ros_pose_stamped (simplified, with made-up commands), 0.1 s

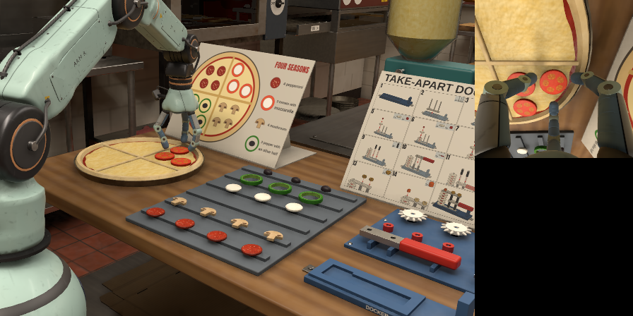R 581 246 42, 0 1 -100, 89 -45 0, 62, tips 0 -39 147, 34 19 146, -33 19 147. Base. Camera -391 -812 500, 71 62 -33, 67 -74 3
pose: {position: {x: 0.5807, y: 0.2460, z: 0.0419}, orientation: {x: -0.852, y: -0.523, z: -0.003, w: 0.004}}
gripper: {position: 0.0618}
thumb: {thumb_x: 0.0000, thumb_y: -0.0389, thumb_z: 0.1466}
index: {index_x: 0.0340, index_y: 0.0194, index_z: 0.1464}
middle: {middle_x: -0.0335, middle_y: 0.0193, middle_z: 0.1468}
base: {forward: 0.0000, left: 0.0000, turn_left: 0.000}

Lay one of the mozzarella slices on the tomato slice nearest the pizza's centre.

pose: {position: {x: 0.5726, y: 0.2215, z: 0.0582}, orientation: {x: -0.840, y: -0.542, z: -0.004, w: 0.000}}
gripper: {position: 0.0514}
thumb: {thumb_x: 0.0000, thumb_y: -0.0340, thumb_z: 0.1465}
index: {index_x: 0.0299, index_y: 0.0171, index_z: 0.1469}
middle: {middle_x: -0.0283, middle_y: 0.0162, middle_z: 0.1468}
base: {forward: -0.0001, left: 0.0002, turn_left: 0.000}
